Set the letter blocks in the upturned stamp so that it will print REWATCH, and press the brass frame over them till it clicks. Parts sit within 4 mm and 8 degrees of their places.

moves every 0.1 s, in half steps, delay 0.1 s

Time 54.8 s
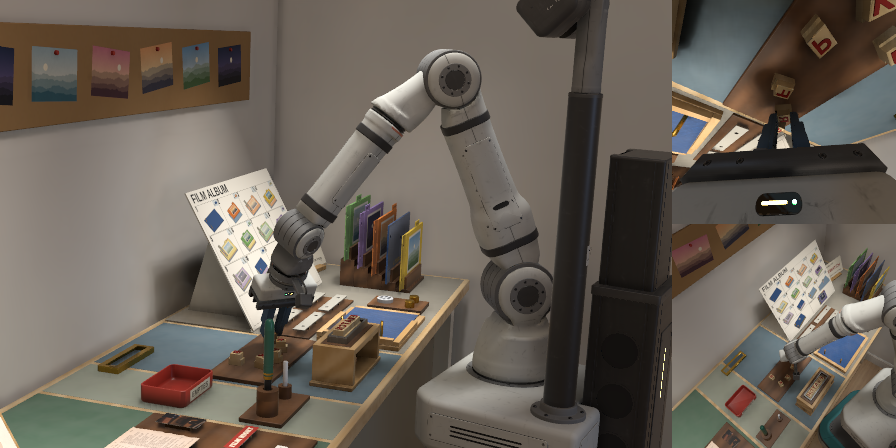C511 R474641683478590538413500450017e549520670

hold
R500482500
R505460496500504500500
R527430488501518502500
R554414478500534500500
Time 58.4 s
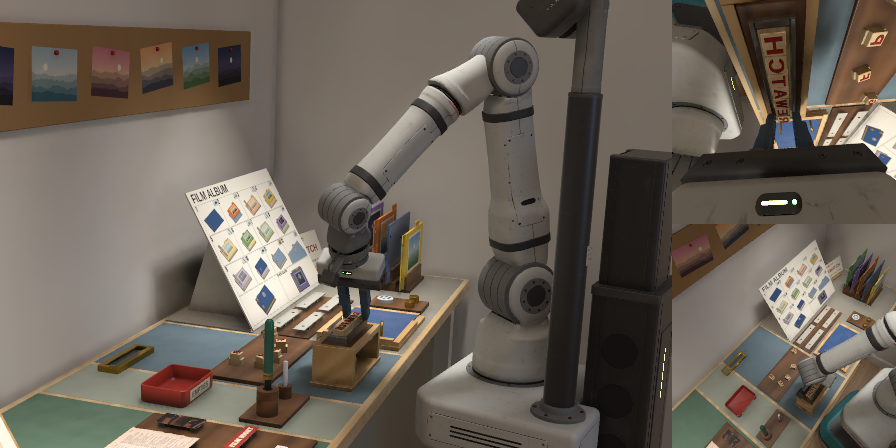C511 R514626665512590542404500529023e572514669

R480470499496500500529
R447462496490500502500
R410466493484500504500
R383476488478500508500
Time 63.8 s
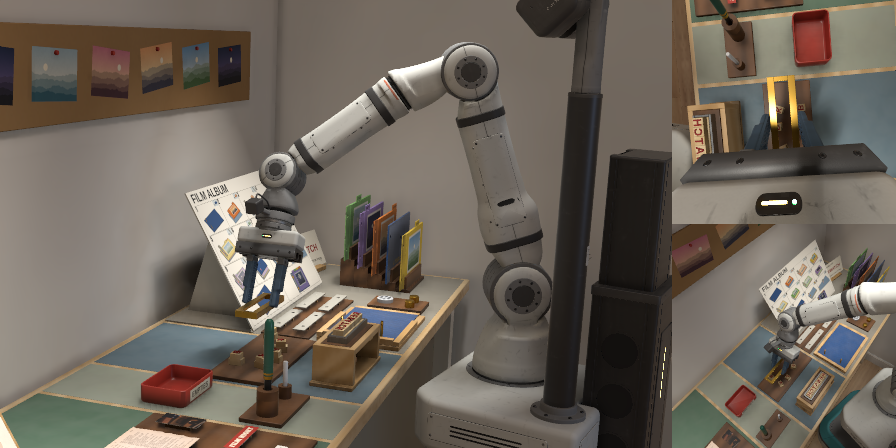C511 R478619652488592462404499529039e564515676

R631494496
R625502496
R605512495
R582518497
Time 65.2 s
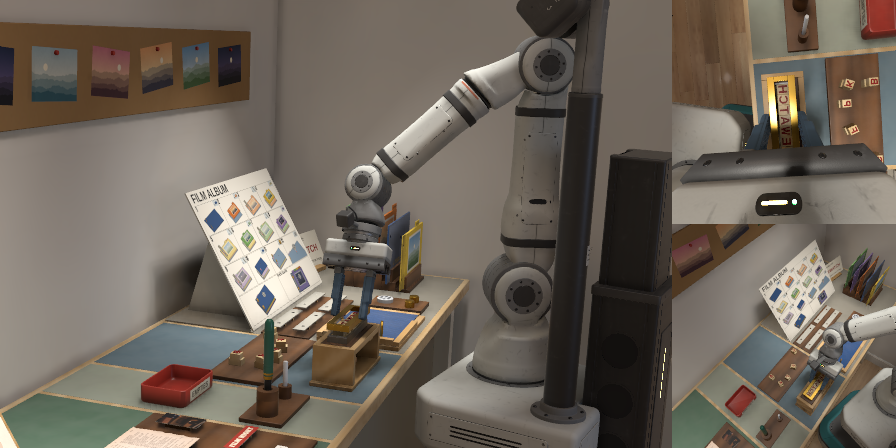C511 R510624651488592462404500529039e590512676

R500508500
R500508500
R500508500
R500508500
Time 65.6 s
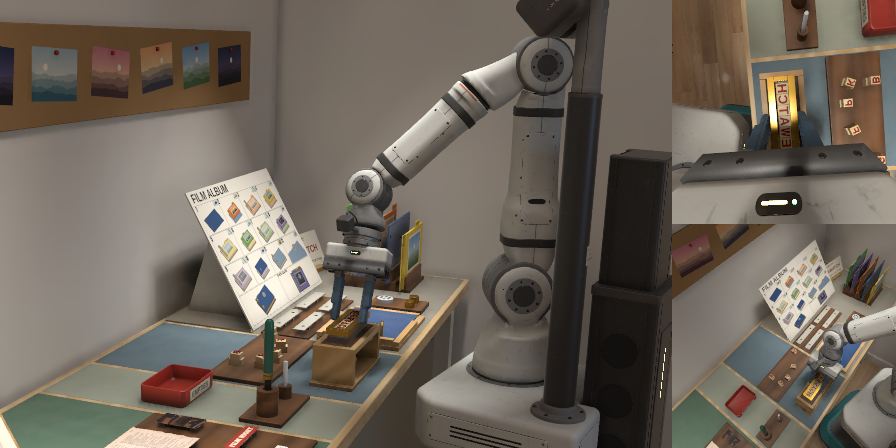C511 R510625651488592463404499529039e589512676

R500510500
R500498500
hold
hold
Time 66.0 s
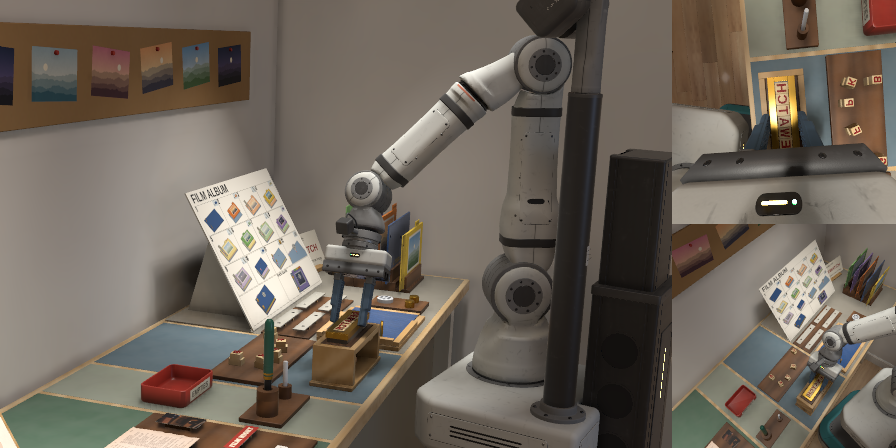C511 R510626651488592463404499529039e588512676

hold
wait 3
R500496500
R500494500
R500494500
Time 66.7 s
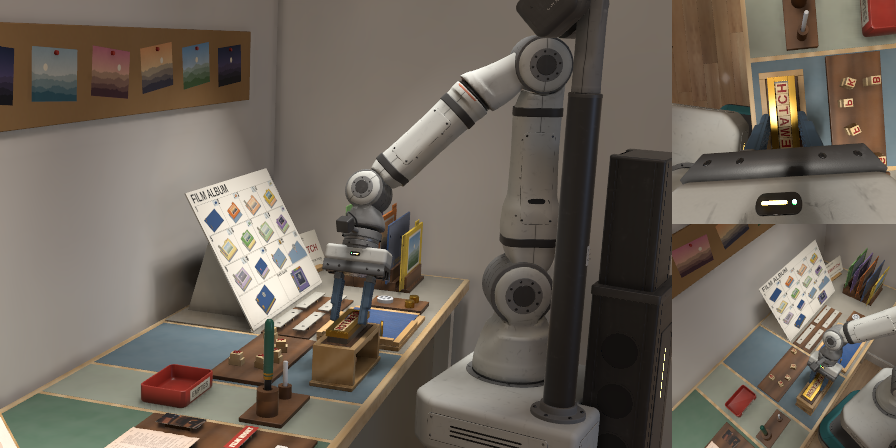C511 R510625651488592463404499530039e589512676

R501496502
R501500502
R500506500
R500510500
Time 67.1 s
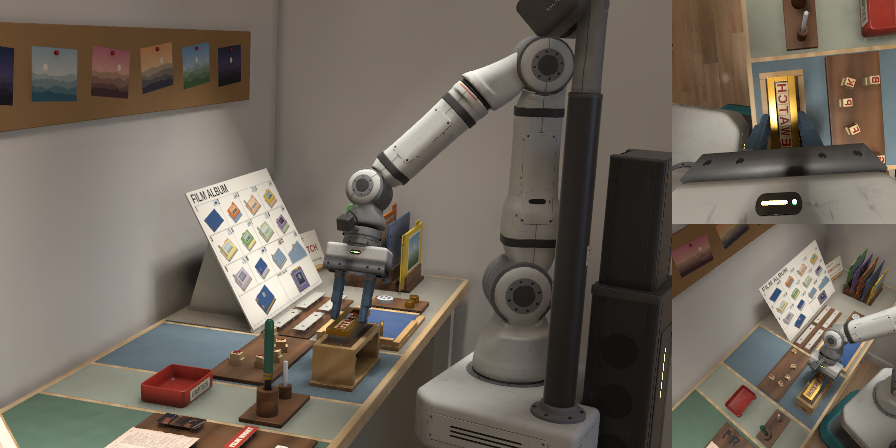C511 R510625652488592463404499529039e589512676

R500510500
R500510500
R500510500
R500510500
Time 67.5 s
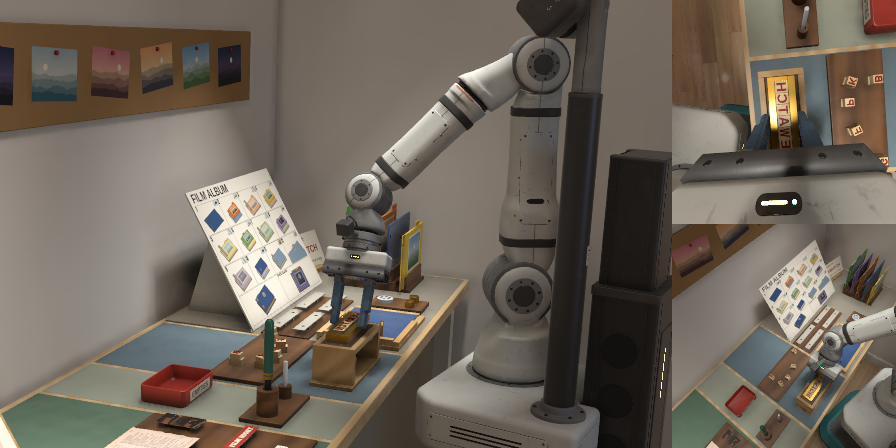C511 R510627652488592463404499529039e587512676

R500498500
hold
hold
hold
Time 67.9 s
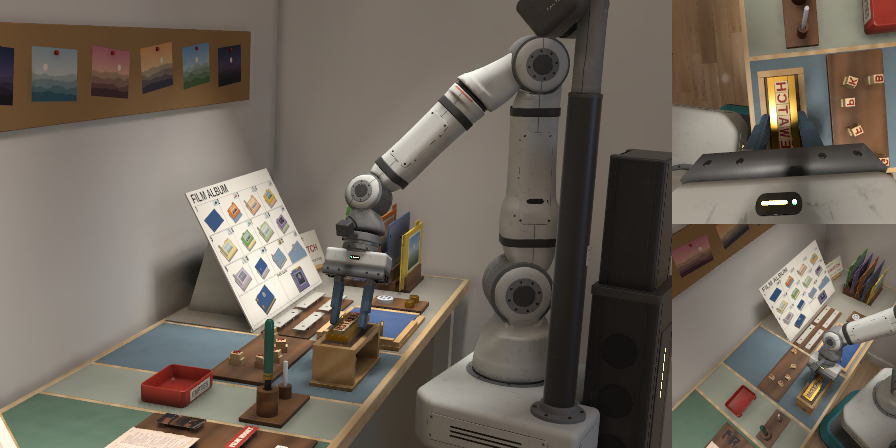C511 R510627652488592463404499530039e587512676

R500500500
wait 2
R500502500
R500504500
R500508500
R500510500
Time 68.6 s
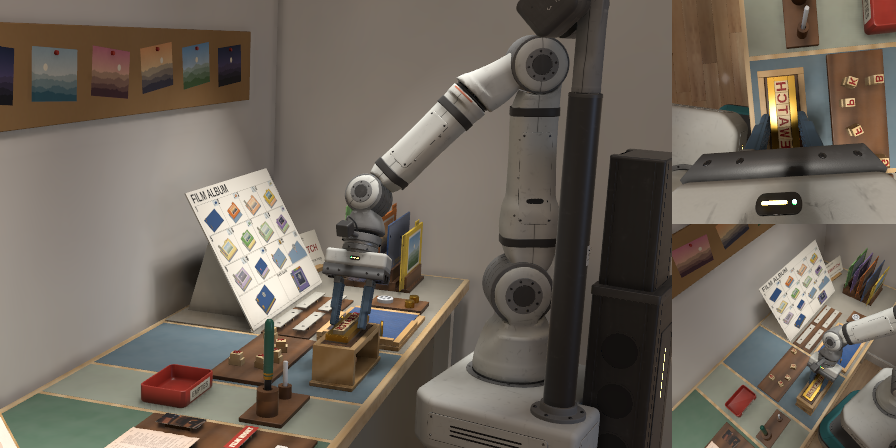C511 R510627652487592462404499529039e587512676

R500512500
R500514500
R500516500
R500518500
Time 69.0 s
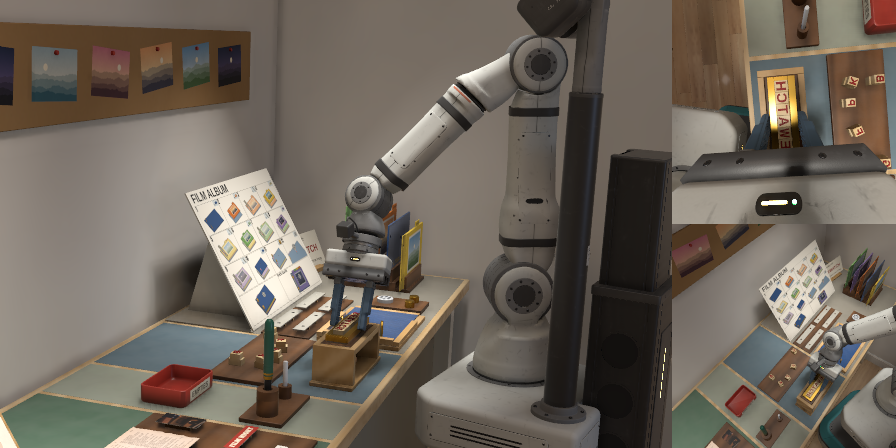C511 R510628652487591461404499529039e586512676

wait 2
R500514500
R500510500
R500506500
R500502500
R500498500
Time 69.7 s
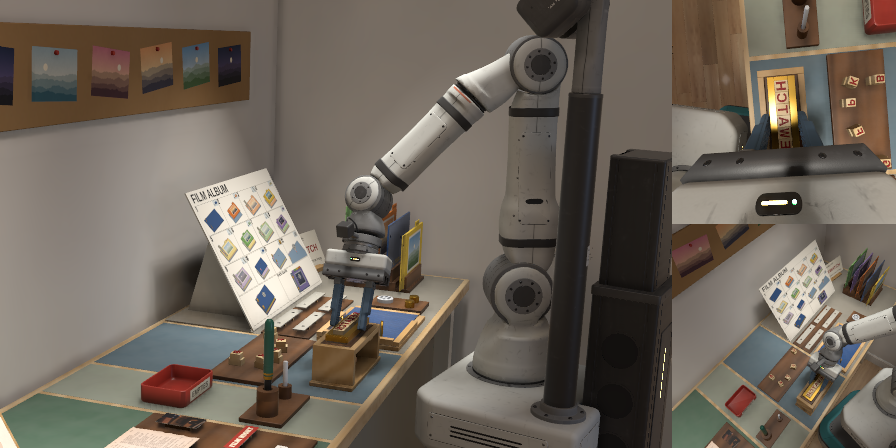C511 R510628652487591461404499529039e587512676

R500494500
R500494500
hold
hold
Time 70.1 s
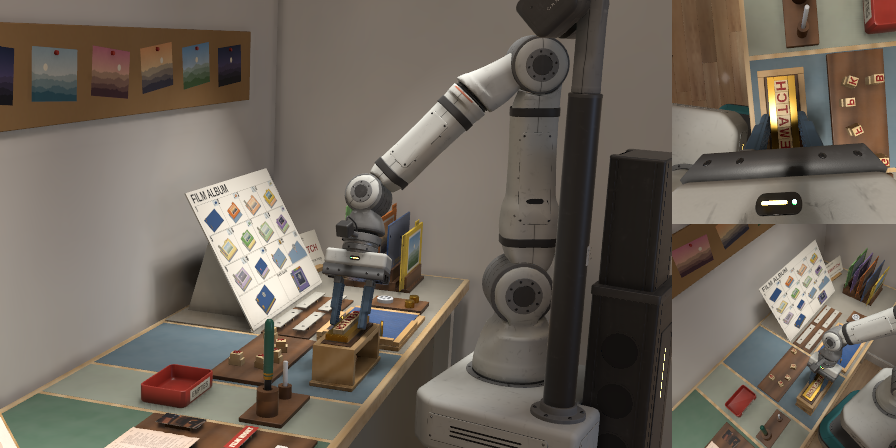C511 R510627652488592463404499529039e587512676

R500502500
R500504500
R500504500
R500502500500500500511
hold
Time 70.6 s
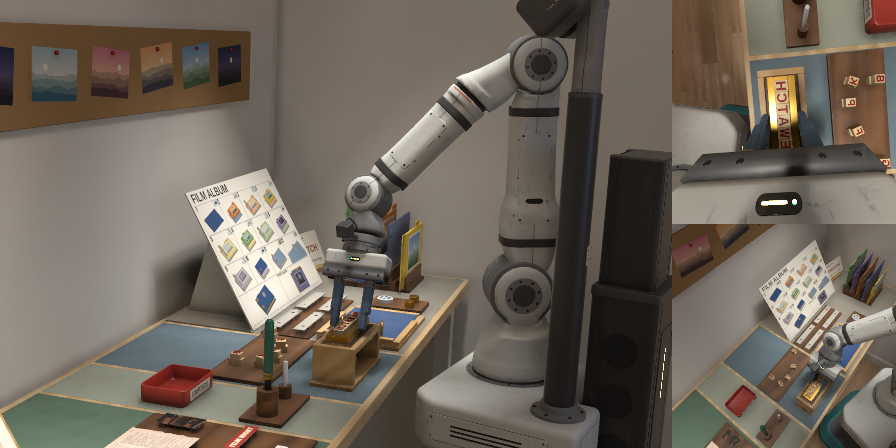C511 R510628652488592462404499529039e587512676

hold
hold
R500498500500500500530
R500486500
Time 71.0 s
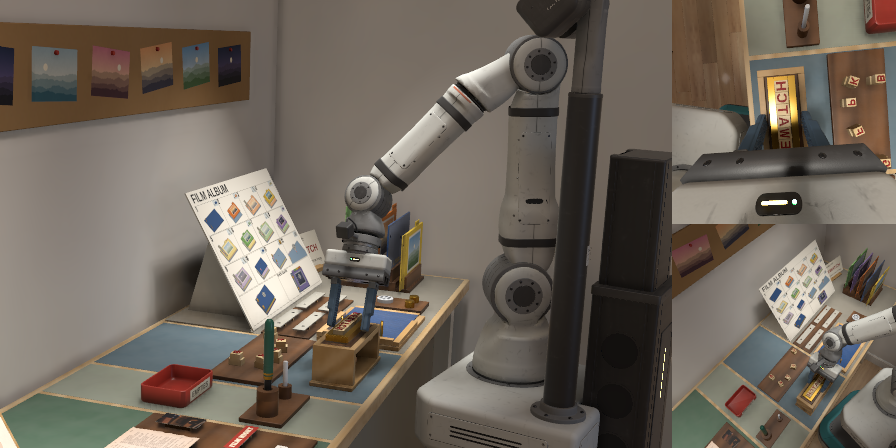C511 R510628652488592462404499529058e587512676

R503468501
R506442504
R510420509
R515408518
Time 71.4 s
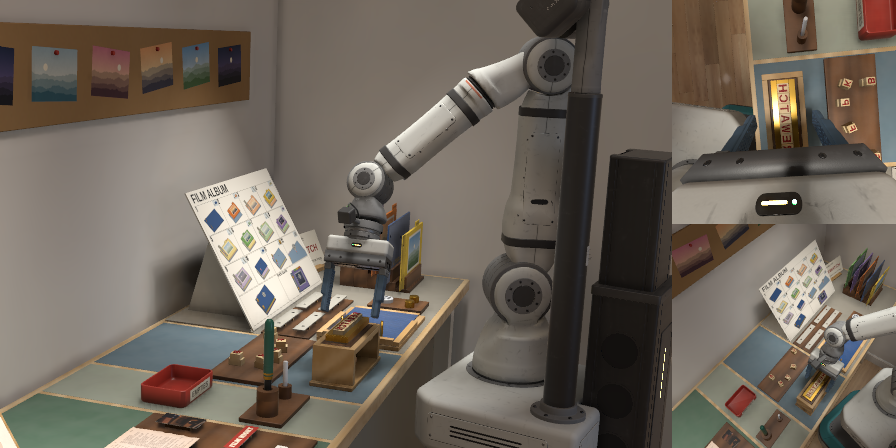C511 R510619652488592462404499529080e592512676

R524408525
R528418528
R528434528
R521456522
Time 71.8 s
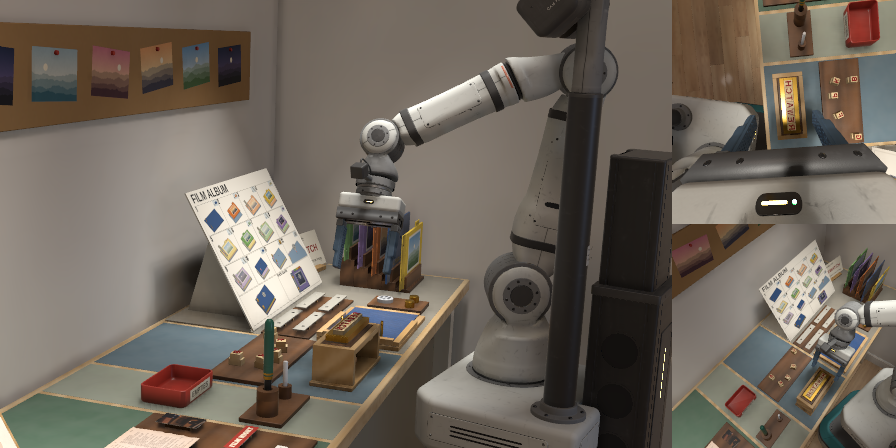C511 R516600658487592462404499529080e611515674

R514474516
hold
R501496502
R500500500
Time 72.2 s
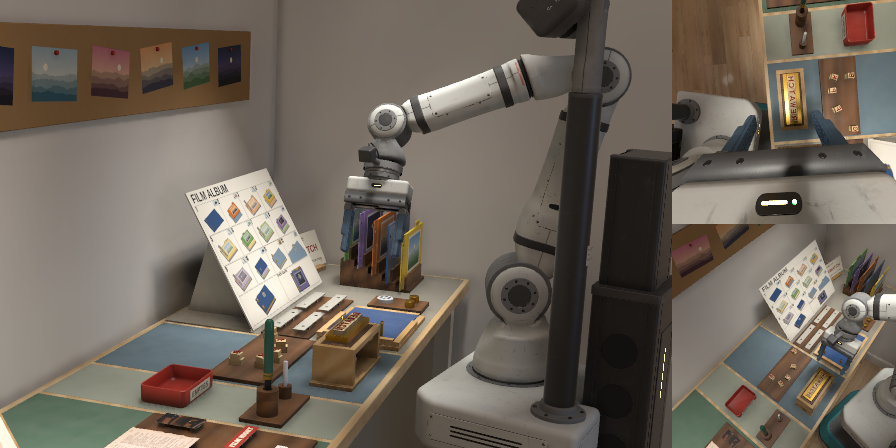C511 R518597660488592462404499529080e614516672

hold
hold
hold
hold
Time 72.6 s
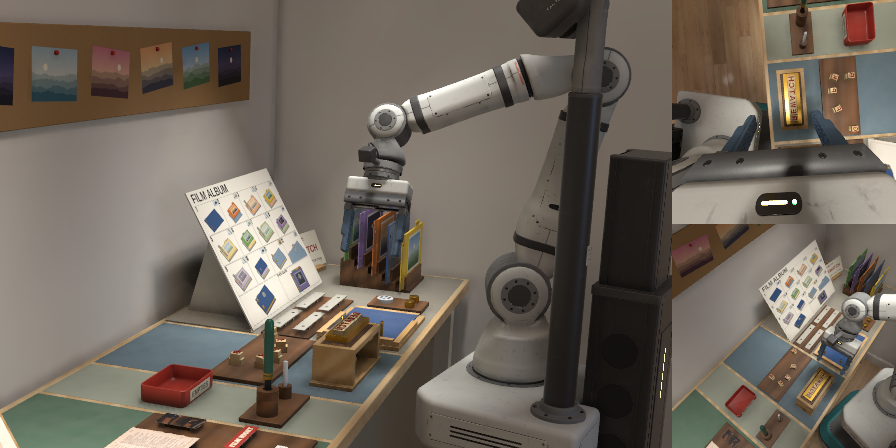C511 R518596660488592462404499529080e614516672

hold
hold
hold
hold
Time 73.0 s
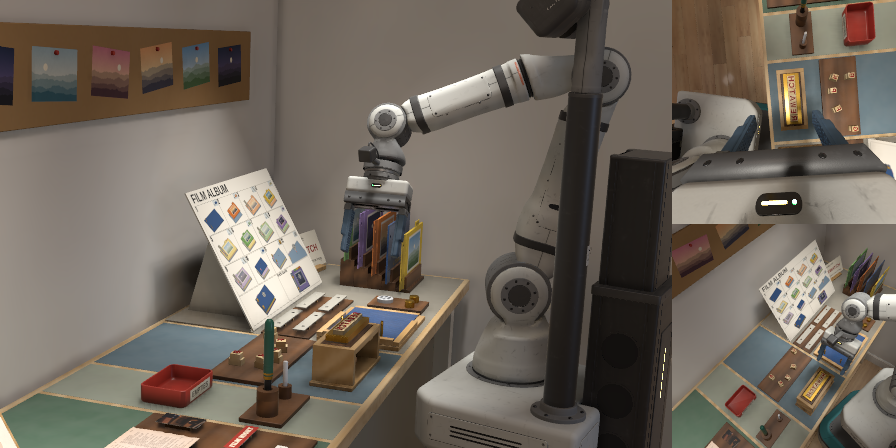C511 R518597660488592462404499529080e614516672

done
